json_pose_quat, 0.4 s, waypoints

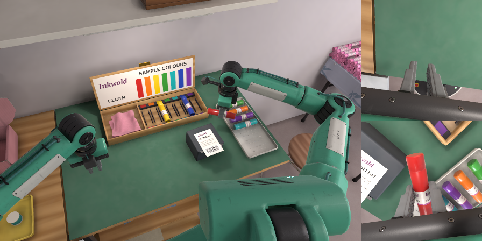R 561 -325 122, -1 0 -100, 77 -64 -1, 25. L 503 211 163, 0 0 -100, -8 -100 0, 18. Camera 42 160 913, 54 -31 -78, -44 -90 4
{"right": {"position": [0.561, -0.325, 0.122], "rotation": [0.003, -0.906, -0.424, 0.006], "gripper": 0.025}, "left": {"position": [0.503, 0.211, 0.163], "rotation": [0.000, -0.999, 0.042, 0.002], "gripper": 0.018}}

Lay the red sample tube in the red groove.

{"right": {"position": [0.644, -0.193, 0.121], "rotation": [0.002, -0.977, -0.212, 0.005], "gripper": 0.000}, "left": {"position": [0.503, 0.211, 0.162], "rotation": [0.000, -0.999, 0.042, 0.003]}}
